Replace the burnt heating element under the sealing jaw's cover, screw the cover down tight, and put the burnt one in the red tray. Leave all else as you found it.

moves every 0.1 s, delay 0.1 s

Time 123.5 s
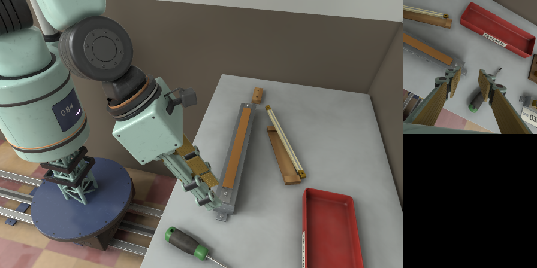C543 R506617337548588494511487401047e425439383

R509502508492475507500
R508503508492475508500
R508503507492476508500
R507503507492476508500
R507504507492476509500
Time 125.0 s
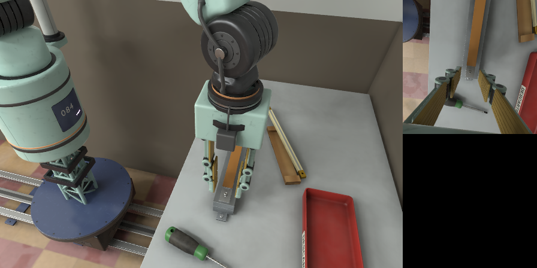C543 R516625346500600501597500475047e450452390

R500501500
hold
hold
R500503500500500500471
R501505500
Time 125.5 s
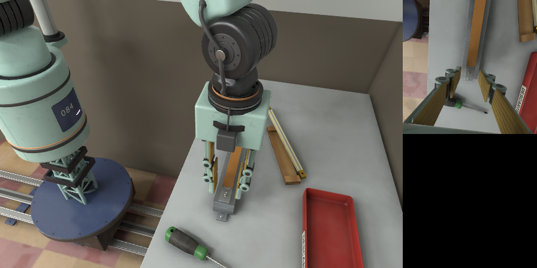C543 R516626346500600500597500474047e451453390

R501509500
R500510501
R500509501
R500505500
hold
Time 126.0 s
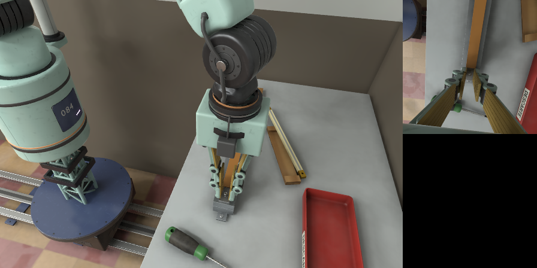C543 R516630346500600500597500474018e453455389

hold
hold
R500500500500500500490
hold
hold
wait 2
